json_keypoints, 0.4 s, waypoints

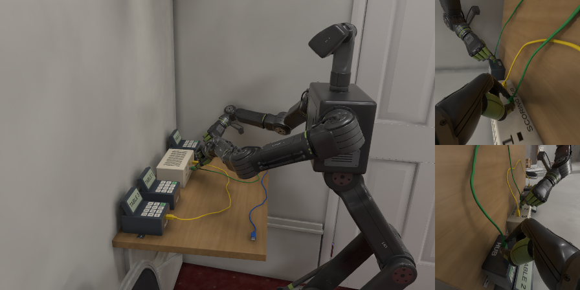R 532 -486 54, 70 2 -71, -5 100 -2, 1, tips 17 36 123, 16 60 126, 7 45 64, -10 43 57, -22 42 52. L 539 -250 54, 69 -7 -72, 10 99 0, 2, tips 18 -36 123, 16 -59 126, 7 -45 63, -10 -43 57, -22 -41 51. Base. Camera 297 1283 757, 9 -93 -36, -99 -10 1
{"right": {"points": [447.6, -488.5, 139.8, 532.3, -496.7, 54.6, 531.3, -475.2, 54.2], "thumb": [17.3, 35.9, 122.9], "index": [15.7, 59.6, 125.7], "middle": [6.7, 45.1, 63.5], "ring": [-9.8, 42.7, 56.7], "little": [-22.0, 41.5, 51.7]}, "left": {"points": [456.2, -241.7, 140.6, 539.7, -239.3, 53.8, 537.5, -260.8, 53.7], "thumb": [17.6, -35.7, 123.4], "index": [15.6, -59.3, 125.9], "middle": [6.7, -45.3, 63.3], "ring": [-10.4, -42.9, 56.6], "little": [-21.7, -41.2, 51.3]}, "base": [0.0, 0.0, 0.000]}

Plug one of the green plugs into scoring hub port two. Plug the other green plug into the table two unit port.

{"right": {"points": [460.2, -492.6, 140.7, 545.1, -501.8, 55.8, 543.8, -481.9, 54.6], "thumb": [20.6, 73.2, 101.6], "index": [26.1, 14.5, 95.7], "middle": [6.7, 45.1, 62.5], "ring": [-10.0, 42.2, 56.1], "little": [-21.3, 41.5, 50.9]}, "left": {"points": [471.0, -231.4, 139.7, 554.8, -234.9, 53.3, 551.5, -254.7, 53.2], "thumb": [20.0, -74.4, 101.9], "index": [26.4, -12.9, 94.2], "middle": [6.7, -45.3, 62.4], "ring": [-10.6, -43.0, 56.6], "little": [-21.6, -41.6, 51.6]}, "base": [0.3, 0.0, -0.001]}
